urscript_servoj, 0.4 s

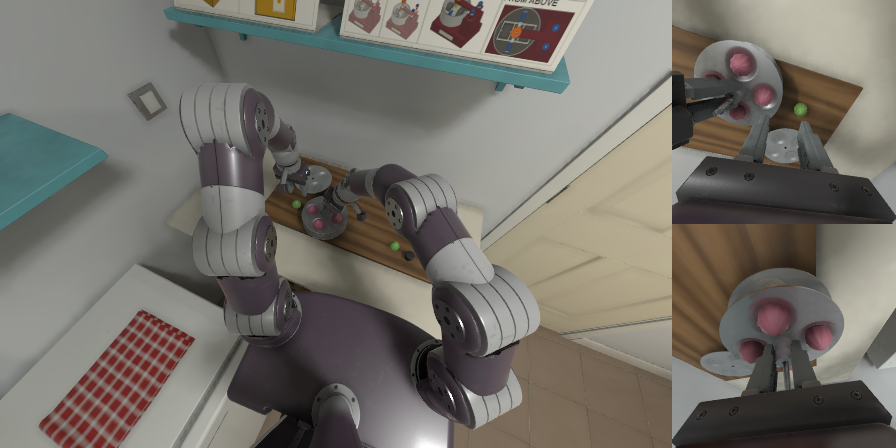R joints -37 32 39 62 39 30 -75, 451 198 117, 9 46 -88, -98 17 -1, 23. L joints 17 19 15 104 3 35 -20, 453 298 191, 13 0 -99, 1 100 0, 41. Torso joints 785. Base. Head 18 57. Camera 9 23 767, 51 16 -84, 30 -95 0
servoj([-0.6522, 0.5634, 0.6890, 1.0904, 0.6837, 0.5191, -1.3009]) # right
rq_move(192) # right
servoj([0.2880, 0.3318, 0.2597, 1.8111, 0.0585, 0.6086, -0.3419]) # left
rq_move(145) # left
set_torso([0.785])
set_base([0.000, 0.000, 0.0000])
set_head([0.3070, 0.9997])

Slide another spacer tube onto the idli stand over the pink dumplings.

servoj([-0.6525, 0.5673, 0.6846, 1.0882, 0.6788, 0.5221, -1.2951]) # right
rq_move(151) # right
set_base([0.000, 0.000, -0.0002])
